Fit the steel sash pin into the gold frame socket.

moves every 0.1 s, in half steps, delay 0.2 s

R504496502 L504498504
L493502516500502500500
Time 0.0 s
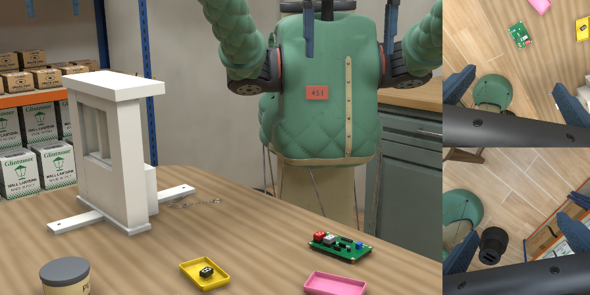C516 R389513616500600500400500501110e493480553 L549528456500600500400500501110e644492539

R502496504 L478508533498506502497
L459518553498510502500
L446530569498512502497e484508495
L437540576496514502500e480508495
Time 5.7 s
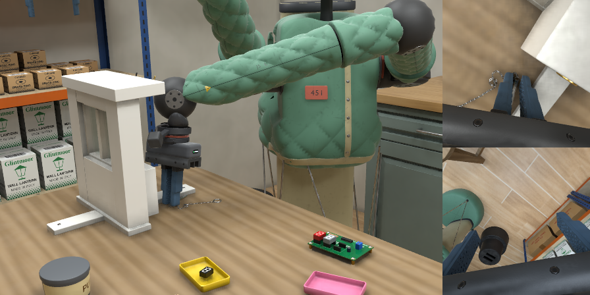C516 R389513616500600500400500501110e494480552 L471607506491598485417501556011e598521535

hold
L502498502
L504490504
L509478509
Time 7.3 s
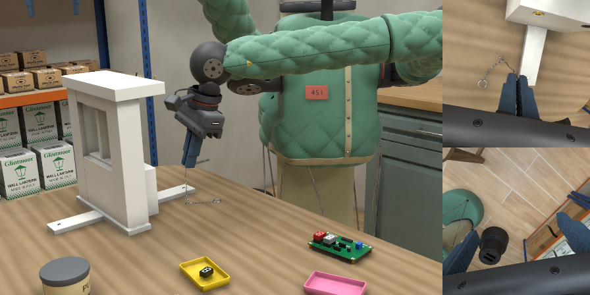C516 R389513616500600500400500501110e493480552 L480588512473596507451480585004e620525528

L502496500469606508500e493544492
L504496500469608508500
L502496502469606508500e488540493
L502498502467608508500
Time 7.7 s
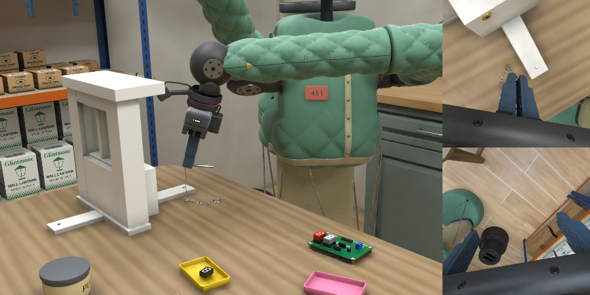C516 R389513616500600500400500501110e493480552 L480588512473596507519498598004e621532526

L500496502467608508500e488530497
L502498502469606508500
L502496502469608508500e490532497
L504498502469606508500
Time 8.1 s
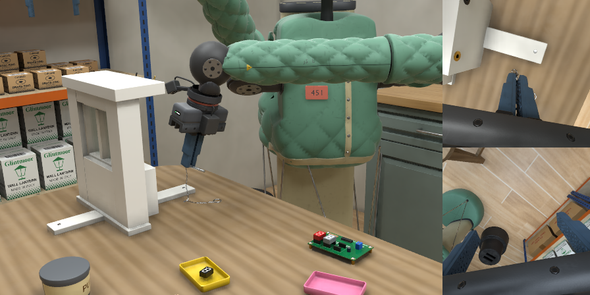C516 R389513616500600500400500501110e493480552 L480588512473596507575517564004e621537525

L502496502471594508500e490530497
L502498502480578507500
L500498502495556508500e488538497
L498500504511540511500
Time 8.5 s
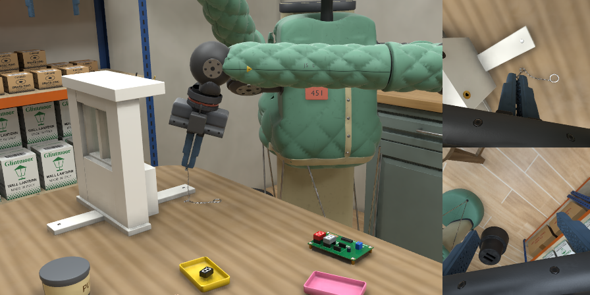C516 R389513616500600500400500501110e493480552 L480588512472596507595528486004e621542524

L498498502521532511500
L498500502521530513500
Re498512494 L496496502521530513500e476554502
L494496506521528515500
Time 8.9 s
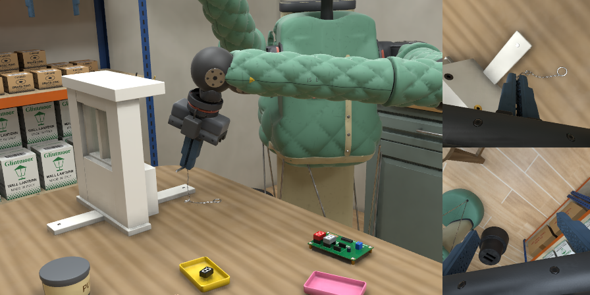C516 R389513616500600500400500501110e493480552 L480589512470592523585537462004e620551523

L494494506521530515500
L494494504519528517500
L496494502521526517500
L496494502521526519500
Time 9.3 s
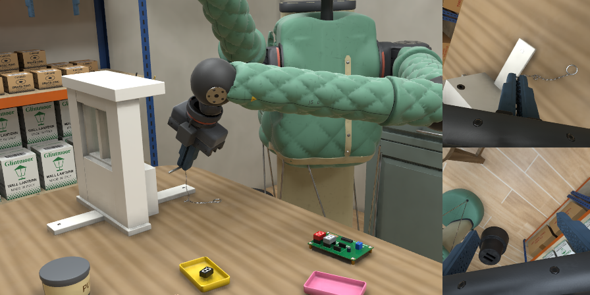C516 R389513616500600500400500501110e493480552 L478588512467584543571552452004e617561523

L494494504521526519500e459546513
L494492504521526521500
L496492504521524521500
L496492504519522521500
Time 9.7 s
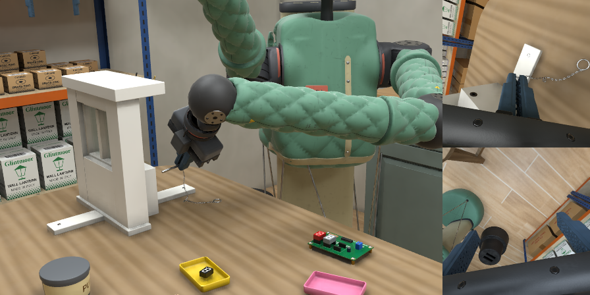C516 R389513616500600500400500501110e494480552 L477588512466572561553568449004e612570525

L500494502511514515500
hold
L502496502
hold
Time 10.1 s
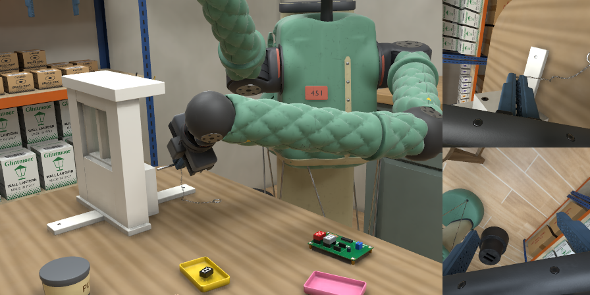C516 R389513616500600500400500501110e494480553 L476587512466561572538579451004e606578527

hold
L496496500
L488494495
L484494493500502500500e459484511
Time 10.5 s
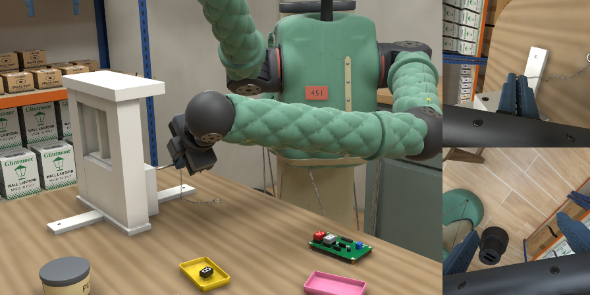C516 R389513616500600500400500501110e494480553 L476587512466561572538579451004e606578527

L486496493
L490496493
L494496496
hold
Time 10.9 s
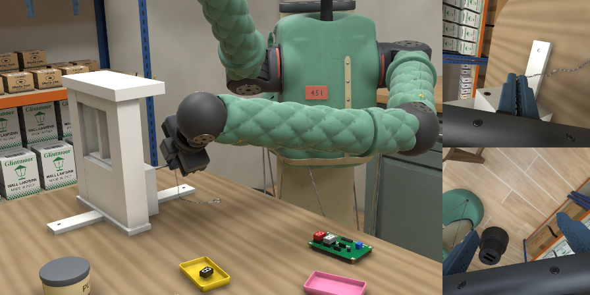C516 R389513616500600500400500501110e494480552 L472587510467561572537579451004e602575528

hold
L502496502
hold
L500496502
L496496498
L492496494
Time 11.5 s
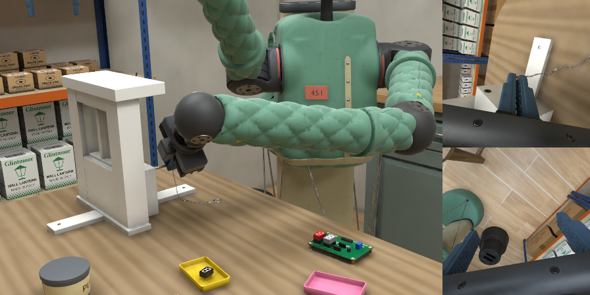C516 R389513616500600500400500501110e494480552 L471587509467561572537579451003e600575529

L487496491
L485496491
L485496491
L483496491
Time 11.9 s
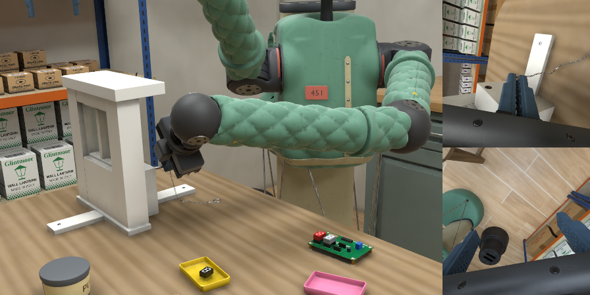C516 R389513616500600500400500501110e494480552 L470587508467561573537579451004e597574530

L484496493
L486496493
L488496495
L490496497
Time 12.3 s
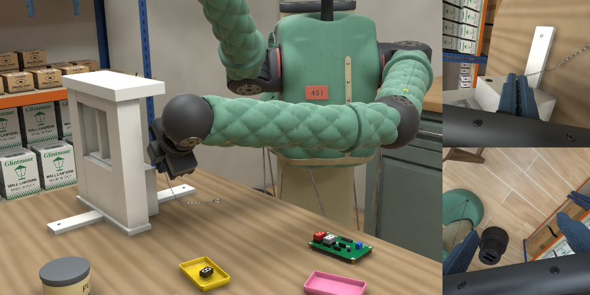C516 R389513616500600500400500501110e494480552 L467587505468561573538578451003e591571532

L494496500
L494496500
hold
hold
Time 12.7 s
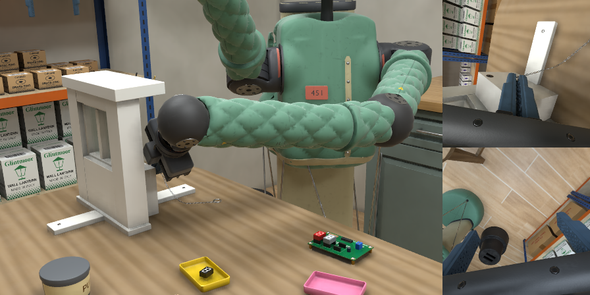C516 R389513616500600500400500501110e494480552 L466587504468561573537579451003e589571532

L496496502
L498496504500496502516
hold
hold
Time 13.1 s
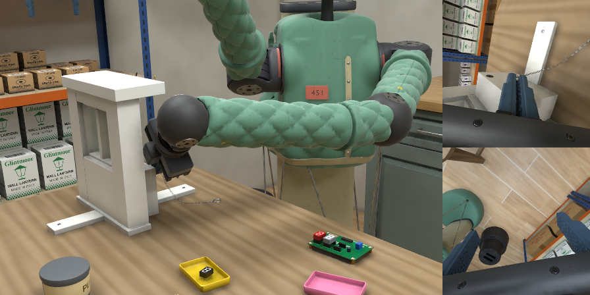C516 R389513616500600500400500501110e493480552 L466587504468561573537579451003e588571533

hold
L508494501498498502500
R506494502 L516488497496492506500
L525478492491484511505e549504479
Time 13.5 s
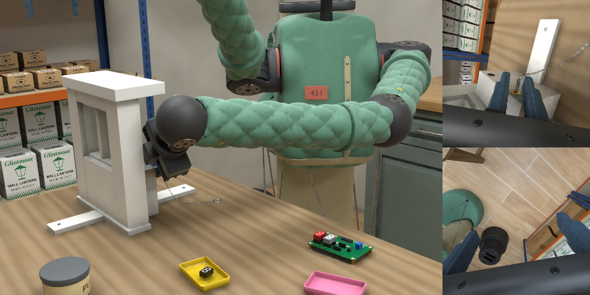C516 R388514616500600500400500502110e493480553 L464587505467561573538579451019e589571532

L535468490489476515500
L543460491487472517503
R502498502 L546458495485468521500
R502498502 L546456499485468521504
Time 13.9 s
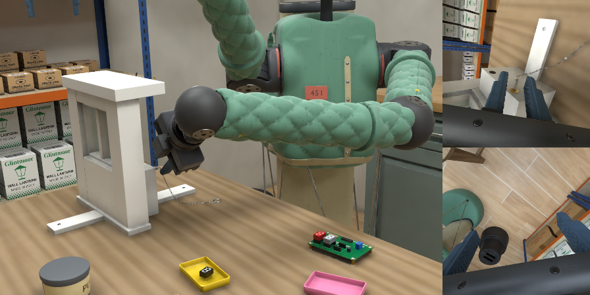C516 R389513616500600500400500501110e494480552 L469583503456562565538578451024e602572528

L548456501487468521500
L546456503487468521500e599516490
L540464503489474517500e580512495
L532470504491480513500e558506498
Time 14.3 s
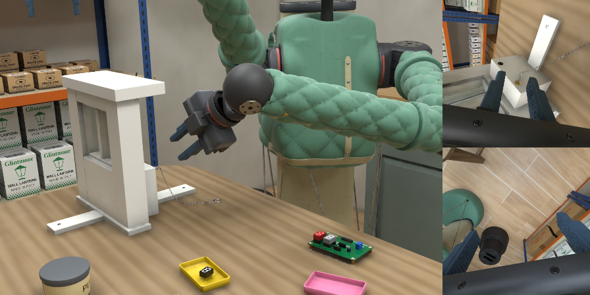C516 R389513616500600500400500501110e493480553 L478575502435560546538578451031e626576523

L520484503495488508500
hold
hold
hold
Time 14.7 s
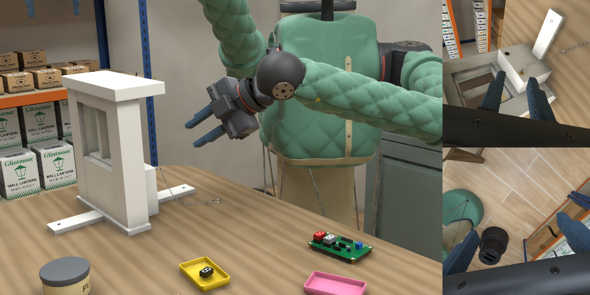C516 R389513616500600500400500501110e493480552 L484570502423556531538579451031e641577522

hold
hold
hold
L502496502
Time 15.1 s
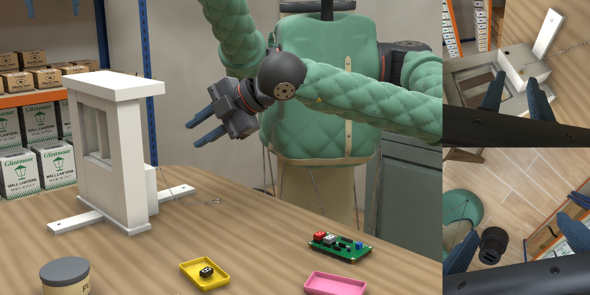C516 R389514616500600500400500501110e493480552 L484570502423556531538579452031e641577522

hold
hold
hold
hold
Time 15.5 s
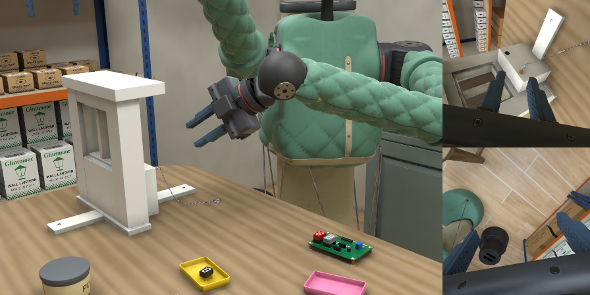C516 R389513616500600500400500501110e493480552 L484570502423556532538579451031e641577522

hold
hold
hold
hold
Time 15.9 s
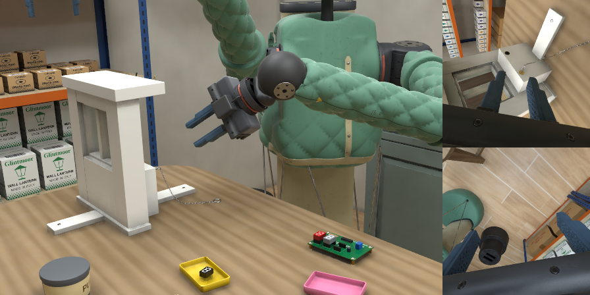C516 R389513616500600500400500501110e493480552 L484570502423556532538579451031e641577522

hold
hold
hold
hold
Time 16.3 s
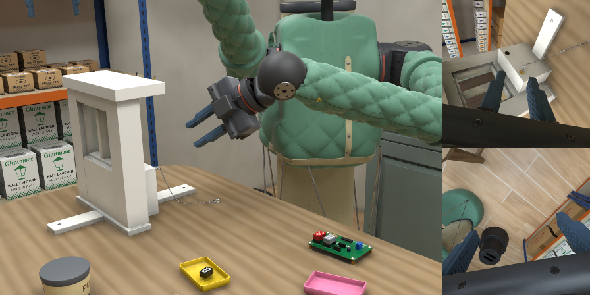C516 R389513616500600500400500501110e493480552 L484570502423556532538579451031e641577522

done
